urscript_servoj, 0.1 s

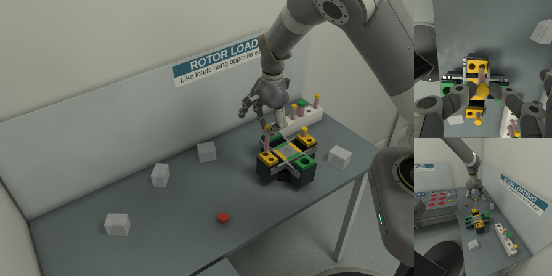R joints -9 34 -56 120 27 52 -39, 420 -290 246, 2 -3 -100, 67 -74 4, 16, tips 0 -21 175, 30 98 175, 0 17 177, -30 95 176. Torso joints 856. Base. Camera 412 621 980, 17 -74 -65, -98 -17 -6
servoj([-0.1496, 0.5931, -0.9844, 2.1020, 0.4771, 0.9084, -0.6869])
rq_move(229)
set_thumb([0.000, -0.021, 0.175])
set_index([0.030, 0.098, 0.175])
set_middle([0.000, 0.017, 0.177])
set_ring([-0.030, 0.095, 0.176])
set_torso([0.856])
set_base([0.000, 0.000, 0.0000])

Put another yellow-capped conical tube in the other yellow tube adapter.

servoj([-0.1429, 0.5993, -0.9757, 2.0999, 0.4862, 0.9040, -0.6897])
rq_move(253)
set_thumb([0.000, -0.013, 0.172])
set_index([0.030, 0.098, 0.176])
set_middle([0.000, 0.005, 0.173])
set_ring([-0.030, 0.096, 0.176])
set_base([0.000, 0.000, 0.0002])
